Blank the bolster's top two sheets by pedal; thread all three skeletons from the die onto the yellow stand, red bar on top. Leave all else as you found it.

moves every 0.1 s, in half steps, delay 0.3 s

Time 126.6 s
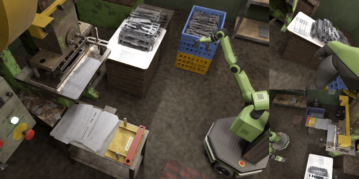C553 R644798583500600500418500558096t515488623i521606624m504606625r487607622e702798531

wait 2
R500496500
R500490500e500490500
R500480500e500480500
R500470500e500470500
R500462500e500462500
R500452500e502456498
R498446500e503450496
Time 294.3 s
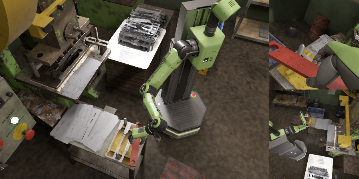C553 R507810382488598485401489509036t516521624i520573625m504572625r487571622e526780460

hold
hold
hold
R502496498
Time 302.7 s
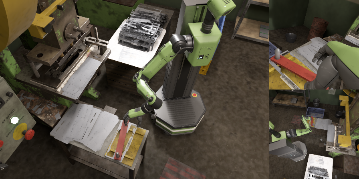C553 R501799408486596475401488508059t515510625i521583626m504584626r488584622e515782486

hold
hold
hold
hold
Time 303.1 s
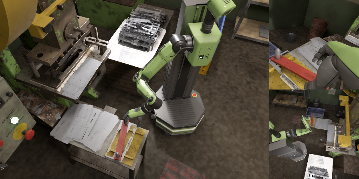C553 R501799408486596475401488508059t515510625i521583626m504584626r488584622e515782486

hold
hold
hold
hold
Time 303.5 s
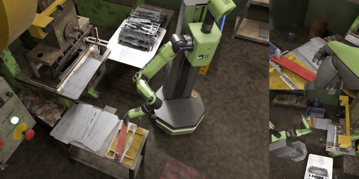C553 R501799408486596475401488508059t515510625i521583626m504584626r488584622e515782486

hold
hold
hold
hold
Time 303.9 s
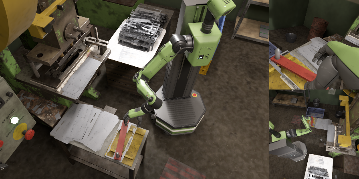C553 R501799408486596475401488508059t515510625i521583626m504584626r488584622e515782486

hold
hold
hold
hold
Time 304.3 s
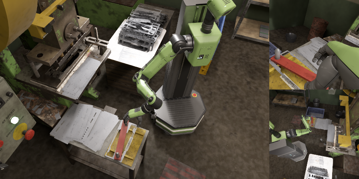C553 R501799408486596475401488508059t515510625i521583626m504584626r488584622e515782486

hold
hold
hold
hold
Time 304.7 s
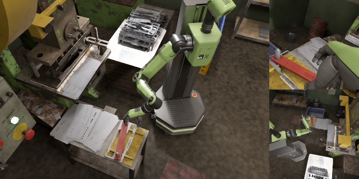C553 R501799408486596475401488508059t515510625i521583626m504584626r488584622e515782486

hold
hold
hold
hold
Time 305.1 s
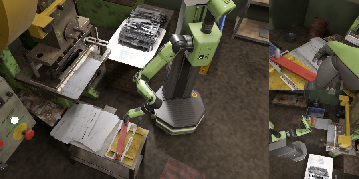C553 R501799408486596475401488508059t515510625i521583626m504584626r488584622e515782486

hold
hold
hold
hold
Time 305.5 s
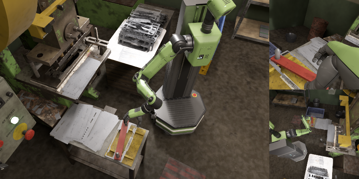C553 R501799408486596475401488508059t515510625i521583626m504584626r488584622e515782486

hold
hold
hold
hold
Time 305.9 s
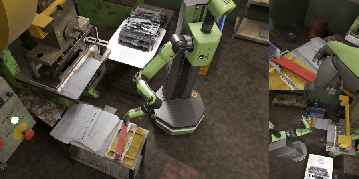C553 R501799408486596475401488508059t515510625i521583626m504584626r488584622e515782486

done
